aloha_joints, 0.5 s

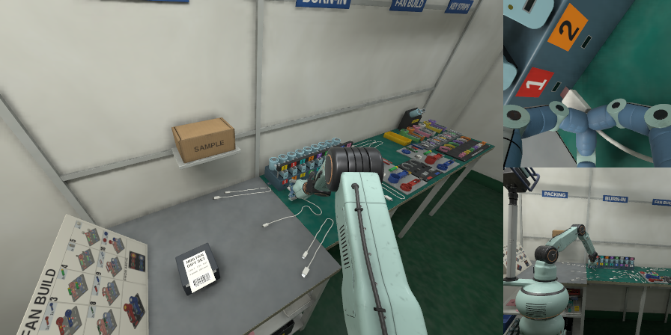R joints 37 53 84 -80 -26 -130, 608 -363 34, 70 -6 -71, -71 -10 -69, 0, tips 0 -7 131, 8 4 132, -8 4 132. Torso joints 266. Base. Camera 50 169 731, 71 -38 -59, -47 -88 0
[0.639, 0.921, 1.466, -1.399, -0.451, -2.269, 0.00, 0.000, -0.007, 0.131, 0.008, 0.004, 0.132, -0.008, 0.004, 0.132, 0.266, 0.000, 0.000, 0.000]

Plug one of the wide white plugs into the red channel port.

[0.624, 0.934, 1.439, -1.406, -0.446, -2.243, 0.00, 0.000, -0.003, 0.129, -0.001, -0.001, 0.125, 0.001, 0.000, 0.125, 0.266, 0.000, 0.000, 0.000]
